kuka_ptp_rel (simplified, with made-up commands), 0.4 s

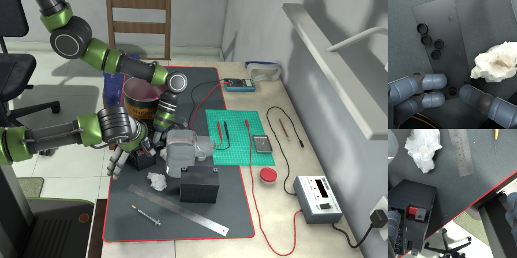R joints -20 -7 100 33 -64 142, 417 -24 99, -12 13 -98, -59 -81 -4, 126, tips 0 -75 146, 12 74 147, -12 74 146. L joints -1 15 59 35 -93 59, 506 145 5, 0 0 -100, -47 -88 -1, 14, tips 0 16 129, 12 -15 131, -12 -15 131. Torso joints 724. Base. Camera 555 -709 862, 5 74 -67, 100 0 7

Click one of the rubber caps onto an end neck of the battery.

R: PTP_REL {A1 -0.10, A2 0.31, A3 -0.43, A4 -0.02, A5 0.15, A6 0.03}
R: SET_thumb({thumb_x 0.0, thumb_y -0.9, thumb_z -1.0})
L: PTP_REL {A1 0.01, A2 0.03, A3 -0.05, A4 0.00, A5 0.01, A6 -0.02}
L: GRIP(14.4)
